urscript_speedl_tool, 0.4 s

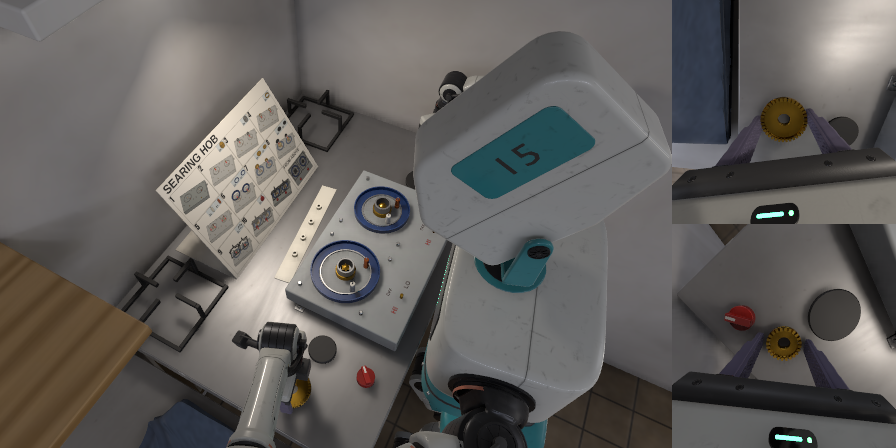R 284 1016 958, 0 100 0, -95 0 -30, 73. L -101 1016 301, 0 100 0, 21 0 98, 78. Base. Camera 1032, -1 81 58, 100 1 0

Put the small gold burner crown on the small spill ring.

speedl(in_tool([0.000, 0.000, 0.000, 0.00, 0.00, 0.00]), a=5) # right
rq_move(157) # right
speedl(in_tool([0.000, 0.000, 0.000, 0.00, 0.00, 0.00]), a=5) # left
rq_move(119) # left
set_base([0.000, 0.000, 0.000])
